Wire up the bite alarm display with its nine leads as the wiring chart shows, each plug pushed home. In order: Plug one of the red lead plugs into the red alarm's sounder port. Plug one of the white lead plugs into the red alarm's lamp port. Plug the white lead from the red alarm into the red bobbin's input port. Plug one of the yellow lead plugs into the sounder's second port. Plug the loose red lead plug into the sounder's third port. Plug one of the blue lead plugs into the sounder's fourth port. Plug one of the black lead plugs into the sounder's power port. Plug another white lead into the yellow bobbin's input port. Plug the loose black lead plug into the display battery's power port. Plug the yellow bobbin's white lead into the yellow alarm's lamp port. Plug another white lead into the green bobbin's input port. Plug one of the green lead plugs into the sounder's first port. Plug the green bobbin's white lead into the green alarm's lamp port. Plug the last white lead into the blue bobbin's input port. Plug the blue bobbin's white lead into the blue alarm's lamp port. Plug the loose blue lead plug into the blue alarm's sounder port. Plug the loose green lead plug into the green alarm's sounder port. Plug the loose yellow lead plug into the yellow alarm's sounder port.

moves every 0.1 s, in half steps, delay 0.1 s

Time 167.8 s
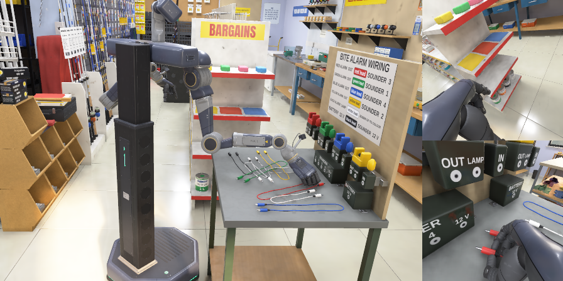C520 R619667594544587525549500413001t518535606i519558608m506543575r490540566l479539560e507635621 L444621776522597486447500415072t515512623i515394624m506456574r490460566l479461559e361617732

Rt500501498i500498498m500500497r500500497l501500497
hold
Rt500503499m500500497r500500497
Rt500502500i500498500m500500497r500500497l500500498
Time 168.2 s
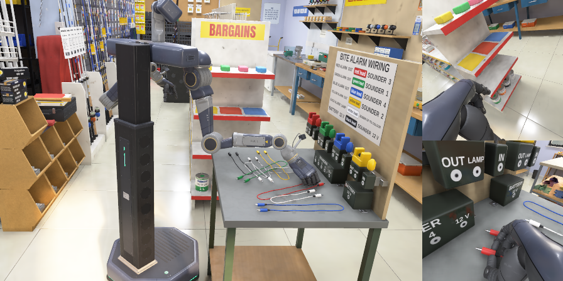C520 R619667595544587525549500413001t518535605i519558607m506543572r490540563l479539557e507635621 L444621776522597486447500415072t515512623i515394624m506456574r490460566l479461559e361617732

R498492499m500500497l500501498
R498486499r500501498
R499478497
R499472497
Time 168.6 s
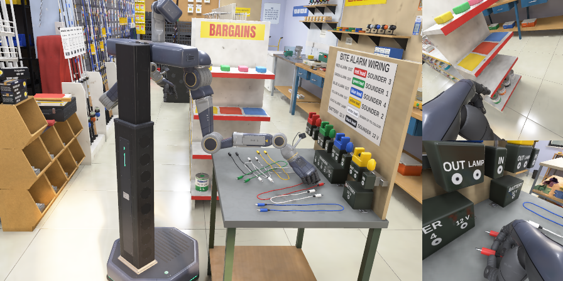C520 R619665595543587525549500413001t518535606i518558608m506543569r490540561l479540555e507635621 L444621776522597486447500415072t515512623i515394624m506456574r490460566l479461559e361617732

R498466499
R500468500
R498480499
R498492499
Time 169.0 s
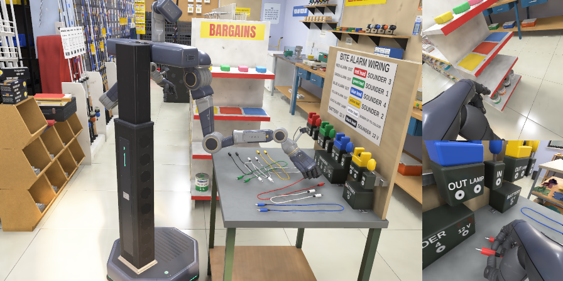C520 R619659595544586525549500413001t518535606i518558608m506543569r490541561l479540555e508634621 L444621776522597486447500415072t515512623i515394624m506456574r490460566l479461559e361617732

hold
hold
hold
R498494508t501505498i501495498
R499486522500502500500t501508497i501492496m500501498r500501499l500500499
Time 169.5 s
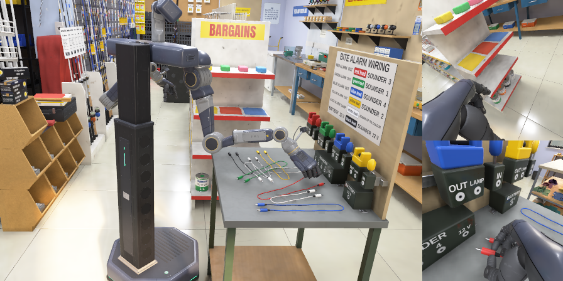C520 R619659595544587525549500413001t518535606i518558608m506543569r490541561l479540555e509634621 L444621776522597486447500415072t515512623i515394624m506456574r490460566l479461559e361617732

R498478541502504501500t501509496i501491495m500500497r500501498l500501498
R497474558504506502500t501509496i502491495r500500497
R496470575504510502500m500500497r499501497l500501498
R497470587503512504500l500501498
